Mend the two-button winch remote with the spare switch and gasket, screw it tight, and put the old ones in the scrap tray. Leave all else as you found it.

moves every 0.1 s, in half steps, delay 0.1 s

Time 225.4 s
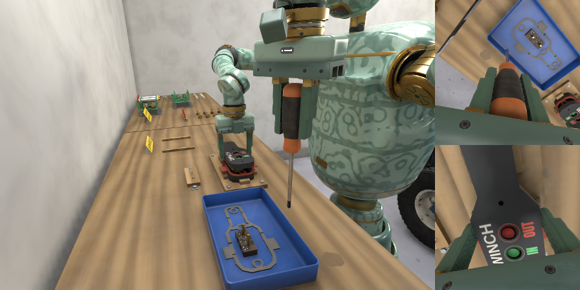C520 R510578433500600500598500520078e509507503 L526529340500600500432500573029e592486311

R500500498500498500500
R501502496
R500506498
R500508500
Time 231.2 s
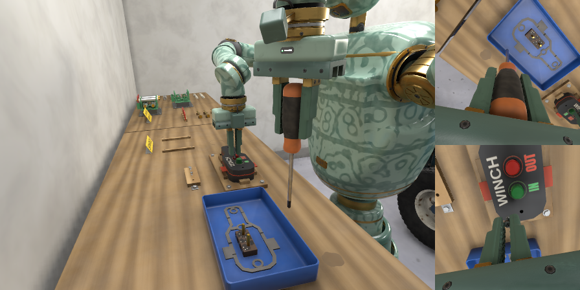C520 R512570415499600500598501521008e510502486 L526529340500600500432500573029e592486311

R508520500
R502510500
hold
hold
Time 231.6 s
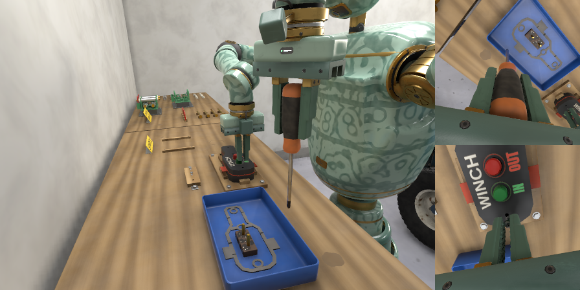C520 R514573415500600500598500521008e510504485 L526529340500600500432500573029e592486311

hold
R500500500
R498502500
R498504500
R500508500
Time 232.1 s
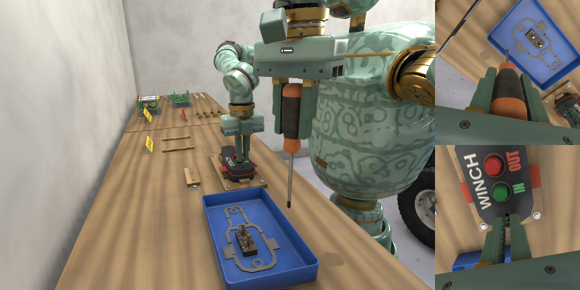C520 R513574415500600500598500521008e510504485 L526529340500600500432500573029e592486311

R502510500
R502510500
R500510502
R500512502
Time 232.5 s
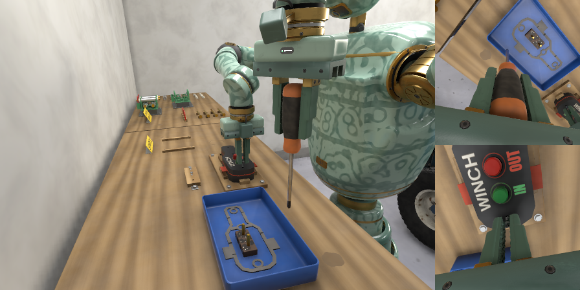C520 R513576415500600500598500521008e510505485 L526529340500600500432500573029e592486311

R500512500
R502510500
R502506500
hold
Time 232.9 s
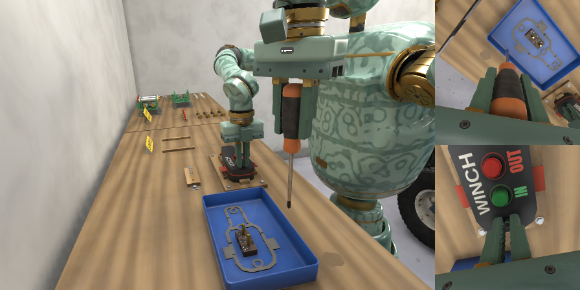C520 R513579415500600500598500521009e510507485 L526529340500600500432500573029e592486311

hold
hold
hold
R502498500500500500512
